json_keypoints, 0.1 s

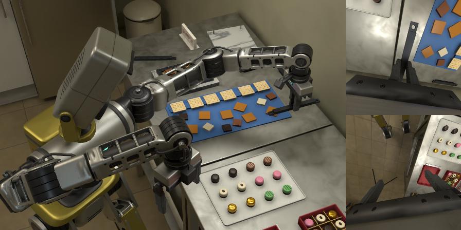R 403 21 314, 0 0 -100, 0 100 0, 110. L 337 661 117, 0 0 -100, -88 47 0, 15. Base. Camera 961 -536 1329, -52 51 -69, 73 68 -4
{"right": {"points": [402.9, 21.1, 434.3, 402.9, -43.9, 314.3, 402.9, 86.1, 314.3]}, "left": {"points": [337.0, 661.7, 236.9, 321.7, 669.6, 116.8, 352.8, 653.0, 117.0]}, "base": [0.0, 0.0, 0.000]}

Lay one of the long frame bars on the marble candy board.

{"right": {"points": [402.8, 21.0, 434.3, 402.9, -44.0, 314.3, 402.9, 86.0, 314.3]}, "left": {"points": [337.0, 661.7, 237.9, 328.5, 666.0, 117.8, 346.1, 656.6, 117.9]}, "base": [-4.9, 0.0, -0.011]}
